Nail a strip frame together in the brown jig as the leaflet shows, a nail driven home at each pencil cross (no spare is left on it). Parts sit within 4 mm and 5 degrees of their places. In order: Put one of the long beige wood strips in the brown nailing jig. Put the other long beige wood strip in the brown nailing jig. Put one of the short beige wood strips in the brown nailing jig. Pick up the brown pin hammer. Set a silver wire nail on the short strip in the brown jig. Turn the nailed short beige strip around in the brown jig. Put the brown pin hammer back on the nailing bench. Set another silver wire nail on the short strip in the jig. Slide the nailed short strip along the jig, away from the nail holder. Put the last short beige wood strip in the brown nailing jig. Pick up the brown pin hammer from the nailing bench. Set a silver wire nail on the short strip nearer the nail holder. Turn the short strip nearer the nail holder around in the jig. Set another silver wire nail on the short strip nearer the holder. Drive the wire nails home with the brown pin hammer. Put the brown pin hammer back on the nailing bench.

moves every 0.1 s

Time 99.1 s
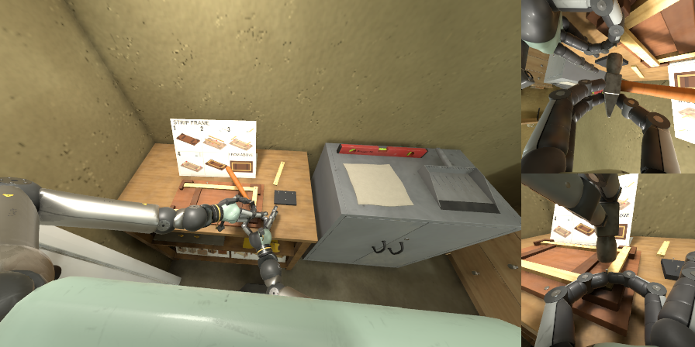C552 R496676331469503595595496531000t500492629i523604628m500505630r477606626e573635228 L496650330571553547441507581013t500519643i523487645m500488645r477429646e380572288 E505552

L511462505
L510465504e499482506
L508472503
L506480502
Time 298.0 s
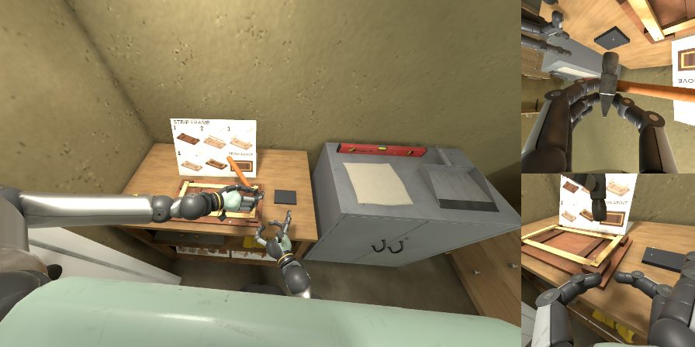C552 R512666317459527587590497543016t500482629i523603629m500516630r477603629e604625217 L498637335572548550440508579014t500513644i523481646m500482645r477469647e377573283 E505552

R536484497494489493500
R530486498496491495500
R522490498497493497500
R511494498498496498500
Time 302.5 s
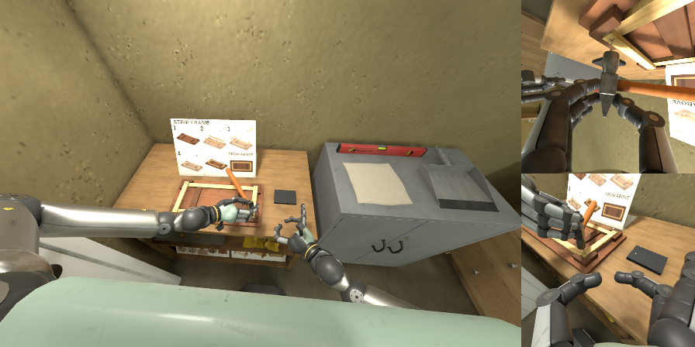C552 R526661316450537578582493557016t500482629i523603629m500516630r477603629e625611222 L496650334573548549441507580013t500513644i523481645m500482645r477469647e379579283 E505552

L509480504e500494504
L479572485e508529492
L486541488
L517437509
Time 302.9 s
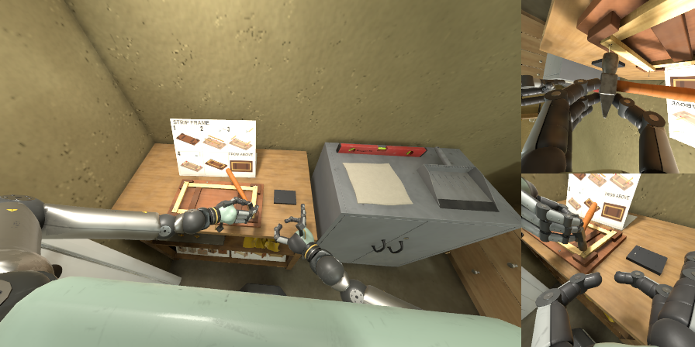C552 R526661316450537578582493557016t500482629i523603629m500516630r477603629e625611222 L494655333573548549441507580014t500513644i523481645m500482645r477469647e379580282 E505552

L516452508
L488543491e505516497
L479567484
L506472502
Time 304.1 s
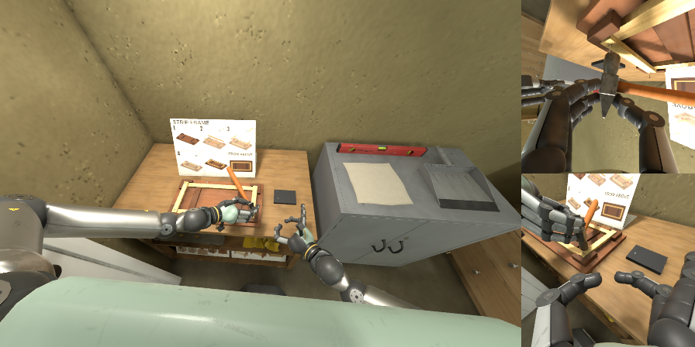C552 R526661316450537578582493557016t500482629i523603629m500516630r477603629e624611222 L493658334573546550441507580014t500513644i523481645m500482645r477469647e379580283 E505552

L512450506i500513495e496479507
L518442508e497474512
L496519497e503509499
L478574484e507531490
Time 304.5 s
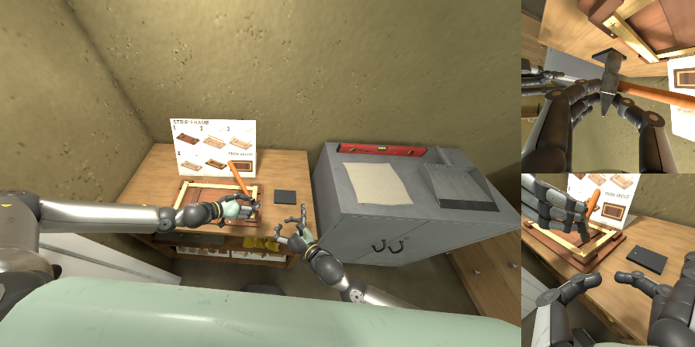C552 R526661316450537578582493556016t500482629i523603629m500516630r477603629e623611222 L493657333572549549441507580013t500513644i523482645m500482645r477469647e378577284 E505552

L499499496e500501499
L519432508e494470510
L509480505e500494504
L479573485e508530492
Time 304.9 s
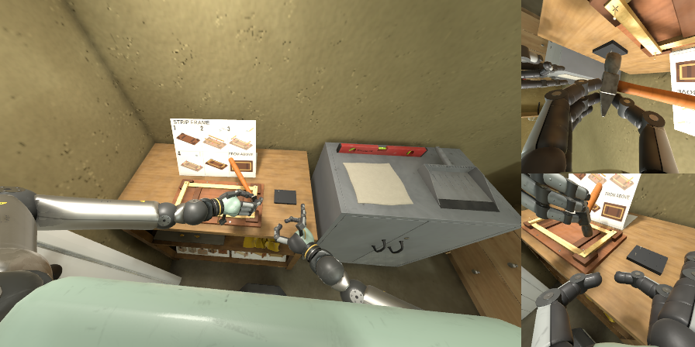C552 R526661316450537578582493556016t500482629i523603629m500516630r477603629e624611222 L495653334572549549441507580013t500513644i523482645m500482645r477469647e378576284 E505552

L487539489
L517436509
L516453508
L488542492e506516497
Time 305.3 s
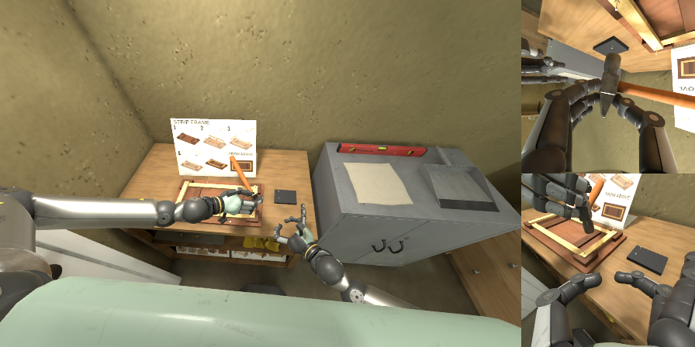C552 R526661316450537578582493556016t500482629i523603629m500516630r477603629e624611222 L497648335573548549441507581014t500513644i523482645m500482645r477469647e378575284 E505552

L479567484
L506473502
L519436508
L502499501e502501502
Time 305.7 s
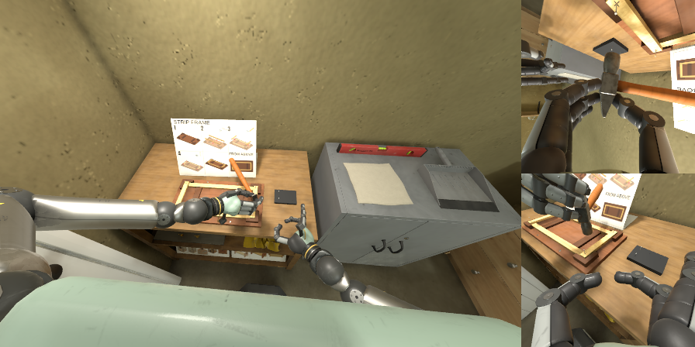C552 R526661316450537578582493557016t500482629i523603629m500516630r477603629e625611222 L498644336573547549441507581014t500513644i523482645m500482645r477469647e379576284 E505552

L478574484e508529492
L492520493e502507498
L518433509e494470510
L525428514
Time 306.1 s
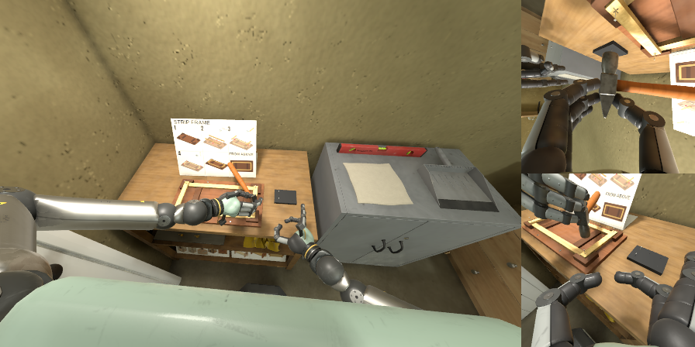C552 R526661316450537578582493557016t500482629i523603629m500516630r477603629e625611222 L499641336573547549441507581014t500513644i523481645m500482645r477469647e379576284 E505552

L512467505
L502493499
hold
hold
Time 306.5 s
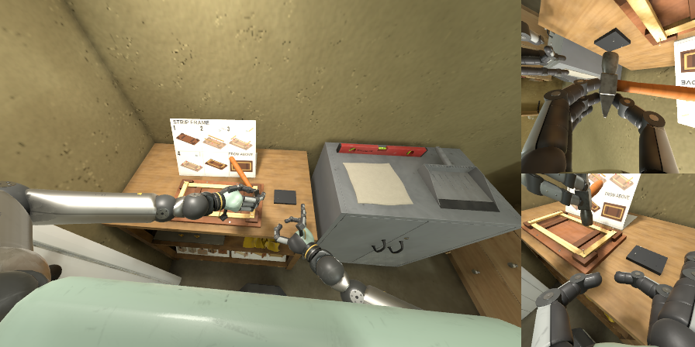C552 R526661316450537578582493557016t500482629i523603629m500516630r477603629e624611222 L499639336573548549441507580014t500513644i523481645m500482645r477469647e378573285 E505552

hold
L497509497501500500500
L493521494502500499500
L489531492502499498500
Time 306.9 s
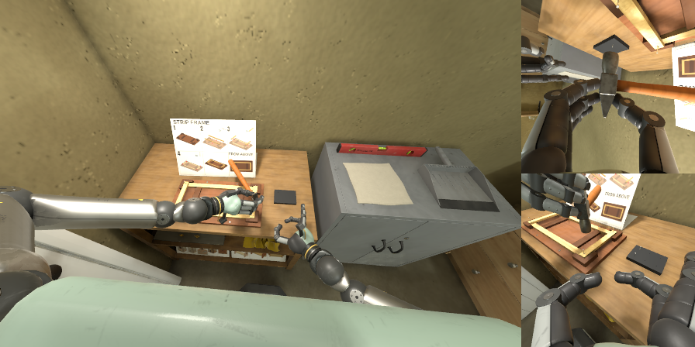C552 R526661316450537578582493557016t500482629i523603629m500516630r477603629e624611222 L497645335573547550441506581014t500513644i523481645m500482645r477469647e378575284 E505552

L488533491503498498500
L490528492
L494520494
L497513497501500500500
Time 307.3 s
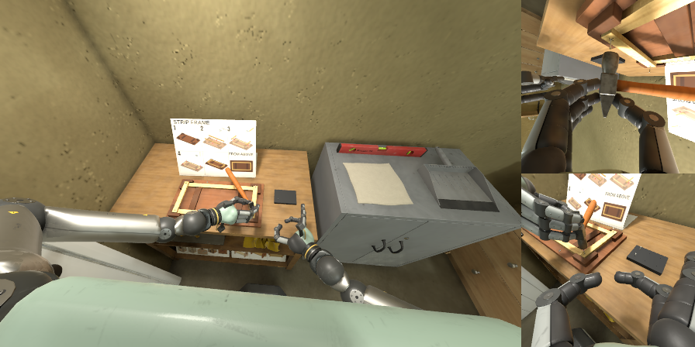C552 R526661316450537578582493557016t500482629i523603629m500516630r477603629e624611222 L494656332573544552440506580014t500513644i523481645m500482645r477469647e379581281 E505552

L499508498
L500504499
hold
hold
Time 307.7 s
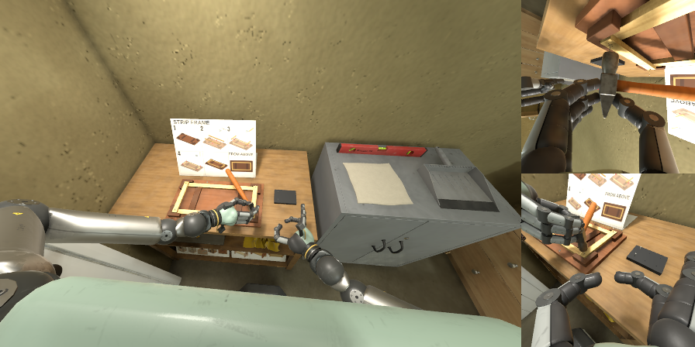C552 R526661316450537578582493557016t500482629i523603629m500516630r477603629e624611222 L494658333573544552440505580014t500513644i523481645m500482645r477469647e380583281 E505552

L503488501e500493505
L508474504500499501500
L512459507500499501500
L513456506
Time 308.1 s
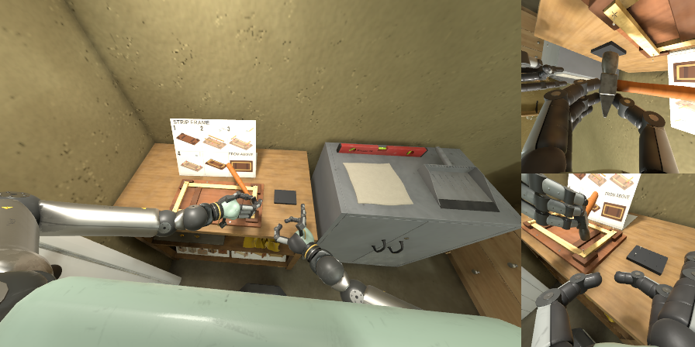C552 R526661316450537578582493556016t500482629i523603629m500516630r477603629e624611222 L497646335572545552439505579014t500513644i523481645m500482645r477469647e379578283 E505552

L512460505500500501500
L508471504
L504483502500500501500
L501494500
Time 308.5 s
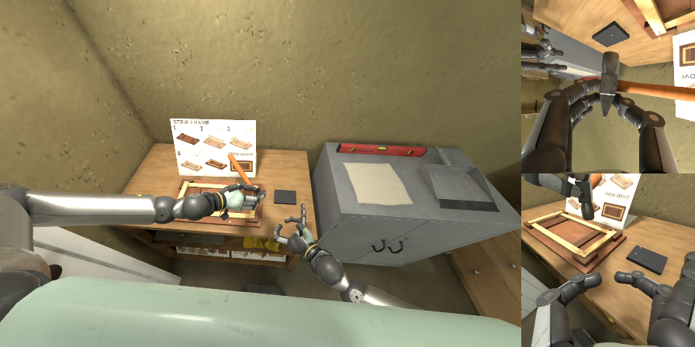C552 R526661316450537578582493557016t500482629i523603629m500516630r477603629e624611222 L500636336571547552439505579014t500513644i523481645m500482645r477469647e378573285 E505552

hold
hold
L482558488e504522493
L466610478e511544487
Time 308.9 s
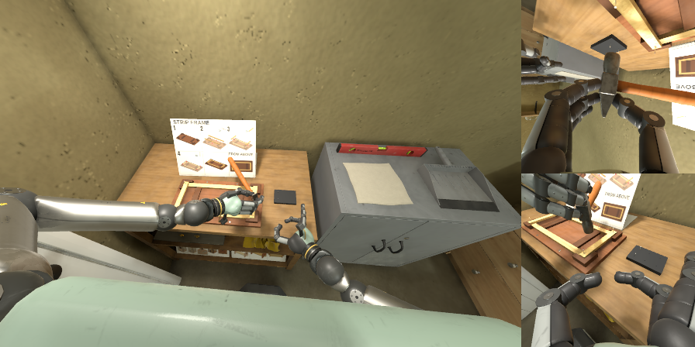C552 R526661316450537578582493557016t500482629i523603629m500516630r477603629e624611222 L495653334571547552439505579014t500513644i523482645m500482645r477469647e378576284 E505552

L482550486e504519493
L518437509e494474508
L518453508e497482508
L489542492e505518495
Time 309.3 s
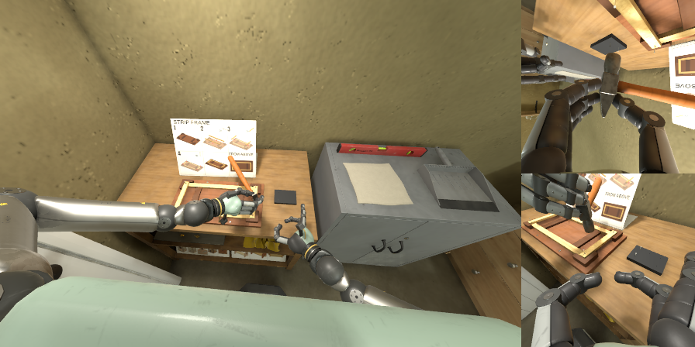C552 R526661316450537578582493556016t500482629i523603629m500516630r477603629e624611222 L496648335572546552439505579014t500513644i523482645m500482645r477469647e378576284 E505552

L478569483i500512495e507528491
L506473501m500515494e497489503
L519437508i500514495m500515495
L502501500m500514495
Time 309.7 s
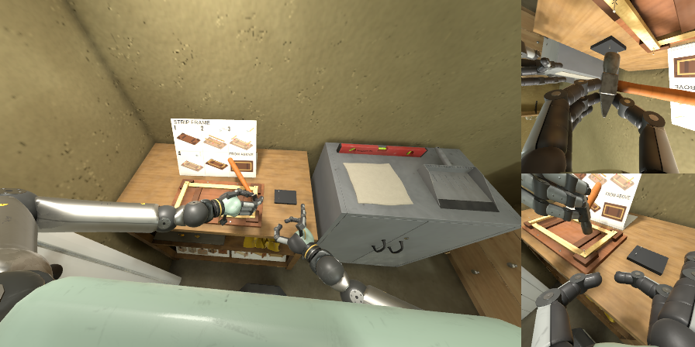C552 R526661316450537578582493556016t500482629i523603629m500516630r477603629e625611222 L498644336572546552439505579014t500513644i523482645m500482645r477469647e379577284 E505552

L478576483e509531491
L492520492e502507498
L518433509e494470511
L513466507e499489506
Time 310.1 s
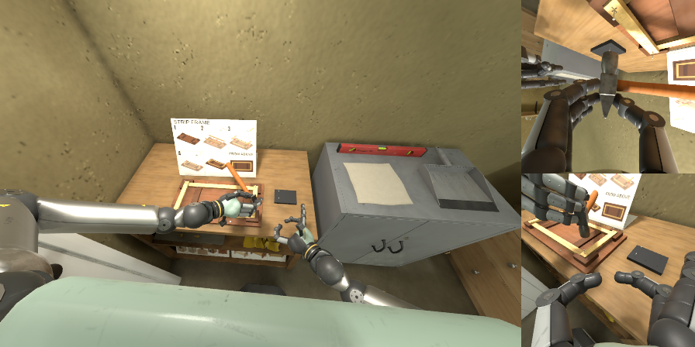C552 R526661316450537578582493557016t500482629i523603629m500516630r477603629e625611222 L499642336572545553439505579014t500513644i523481645m500482645r477469647e379577284 E505552

L483563487e508526493
L482557485
L512451506
L518444507
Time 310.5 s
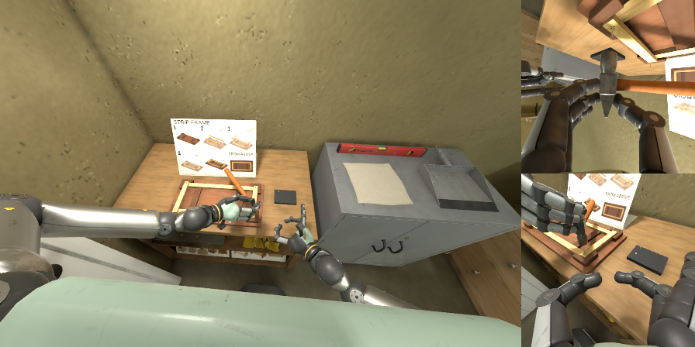C552 R526661316450537578582493557016t500482629i523603629m500516630r477603629e625611222 L498646335572545553439505579014t500513644i523481645m500482645r477469647e380579283 E505552

L495521496e504509499
L478574483e509528493
L499496497e500498501
L519434508e494472510
